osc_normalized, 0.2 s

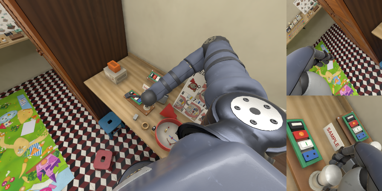R 414 -299 88, 0 0 -100, 71 -70 0, 41, tips 15 20 124, 24 76 126, 6 75 126, -10 40 66, -22 40 59. L 472 184 515, 0 0 -100, -100 0 0, 96, tips 15 12 123, 21 -106 124, 4 -106 125, -13 -107 122, -28 -104 102. Base. Head -36 54. Camera 109 -45 697, 48 -35 -81, -59 -81 0

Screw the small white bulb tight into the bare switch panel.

[0.004, -0.002, -0.005, 0.000, 0.000, 0.000, 0.49, 0.006, 0.043, -0.012, -0.006, -0.052, -0.012, -0.002, -0.044, -0.011, 0.000, 0.007, -0.012, 0.005, 0.000, -0.007, 0.000, 0.000, 0.000, 0.000, 0.000, 0.000, -1.00, 0.000, 0.000, 0.000, 0.000, 0.000, 0.000, 0.000, 0.000, 0.000, 0.000, 0.000, 0.000, 0.000, 0.000, 0.000, 0.000, 0.000, 0.000, 0.000, 0.000]
